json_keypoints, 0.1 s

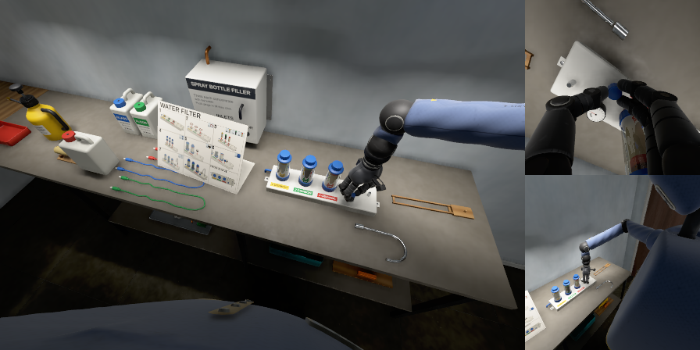R 682 -188 87, 0 0 -100, -54 84 0, 13, tips 0 -18 175, 15 17 177, -15 18 178. Base. Camera 129 15 830, 58 17 -80, 28 -96 0
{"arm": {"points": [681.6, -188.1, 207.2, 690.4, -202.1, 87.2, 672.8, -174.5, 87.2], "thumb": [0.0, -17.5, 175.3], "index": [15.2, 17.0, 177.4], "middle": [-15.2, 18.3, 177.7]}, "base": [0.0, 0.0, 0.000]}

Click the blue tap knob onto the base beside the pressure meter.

{"arm": {"points": [683.7, -189.2, 202.8, 688.0, -196.3, 82.7, 677.3, -179.5, 83.0], "thumb": [0.0, 3.3, 165.5], "index": [15.2, -0.4, 170.6], "middle": [-15.2, -1.5, 169.7]}}
